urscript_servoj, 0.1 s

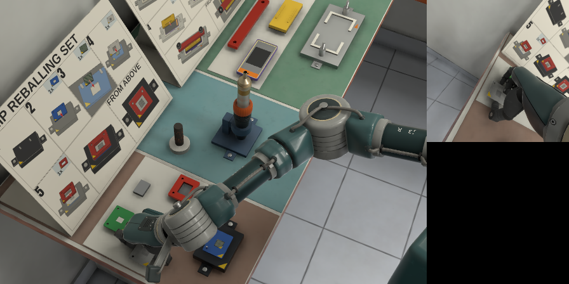R joints 73 -11 -92 74 37 -75 75, 516 282 783, 0 0 -100, 96 29 0, 28, tips 16 17 107, 16 77 108, 6 43 74, -10 40 66, -21 39 60. Torso joints 600. Base. Camera 55 549 1900, 41 -41 -82, -71 -70 0
servoj([1.2668, -0.1895, -1.5980, 1.2951, 0.6505, -1.3048, 1.3008])
rq_move(179)
set_thumb([0.016, 0.017, 0.107])
set_index([0.016, 0.077, 0.108])
set_middle([0.006, 0.043, 0.074])
set_ring([-0.010, 0.040, 0.066])
set_little([-0.021, 0.039, 0.060])
set_torso([0.600])
set_base([0.000, 0.000, 0.0000])

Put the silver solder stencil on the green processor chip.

rq_move(190)
set_thumb([0.016, 0.019, 0.106])
set_index([0.016, 0.073, 0.108])
set_middle([0.006, 0.044, 0.074])
